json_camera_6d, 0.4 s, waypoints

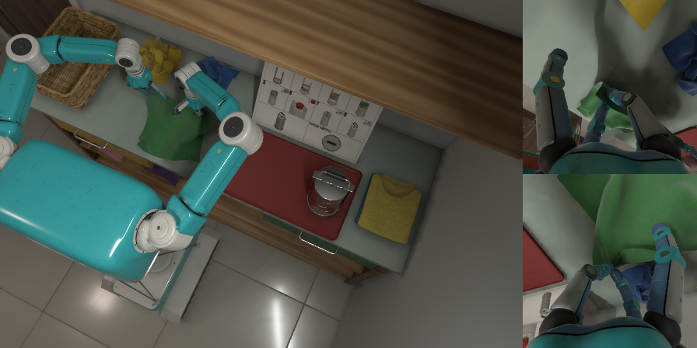R -213 -222 1376, 1 34 94, -2 -94 34, 0, tips 0 -3 123, 75 0 122, 0 10 122, -76 0 122. L -413 -299 1409, 1 35 94, 40 -86 32, 0, tips 0 3 124, 75 0 122, 0 -4 127, -75 0 122. Base. Camera 1330, 0 -34 -94
{"right": {"position": [-0.213, -0.222, 1.376], "rotation": [-1.000, 0.019, 0.005, -0.016, -0.941, 0.337], "gripper": 0.000, "thumb": [0.000, -0.003, 0.123], "index": [0.075, 0.000, 0.122], "middle": [0.000, 0.010, 0.122], "ring": [-0.076, 0.000, 0.122]}, "left": {"position": [-0.413, -0.299, 1.409], "rotation": [-0.915, -0.377, 0.146, 0.404, -0.857, 0.318], "gripper": 0.000, "thumb": [0.000, 0.003, 0.124], "index": [0.075, 0.000, 0.122], "middle": [0.000, -0.004, 0.127], "ring": [-0.075, 0.000, 0.122]}, "base": [0.000, 0.000, 0.000]}

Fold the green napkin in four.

{"right": {"position": [-0.198, -0.247, 1.406], "rotation": [-1.000, 0.020, 0.009, -0.016, -0.943, 0.332], "gripper": 0.000, "thumb": [0.000, 0.023, 0.101], "index": [0.075, 0.000, 0.122], "middle": [0.000, -0.025, 0.092], "ring": [-0.076, 0.000, 0.122]}, "left": {"position": [-0.398, -0.324, 1.439], "rotation": [-0.915, -0.377, 0.146, 0.404, -0.859, 0.316], "gripper": 0.000, "thumb": [0.000, -0.026, 0.100], "index": [0.076, 0.000, 0.122], "middle": [0.000, 0.041, 0.086], "ring": [-0.076, 0.000, 0.122]}, "base": [0.000, 0.000, 0.000]}
